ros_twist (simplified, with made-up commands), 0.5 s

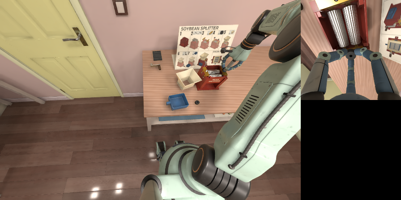R 479 -294 148, 0 0 -100, 73 -68 0, 21, tips 0 -18 146, 16 9 146, -16 10 146. Base. Camera 36 207 620, 46 -2 -89, -5 -100 0

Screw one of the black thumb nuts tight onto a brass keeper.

twist: {linear: {x: -0.001, y: 0.000, z: 0.000}, angular: {x: -0.01, y: 0.02, z: -2.07}}
gripper: {position: 0.006}
thumb: {thumb_x: 0.000, thumb_y: 0.000, thumb_z: 0.000}
index: {index_x: 0.000, index_y: 0.000, index_z: 0.000}
middle: {middle_x: 0.000, middle_y: 0.000, middle_z: 0.000}
cmd_vel: {linear: {x: 0.000, y: 0.000}, angular: {z: 0.000}}
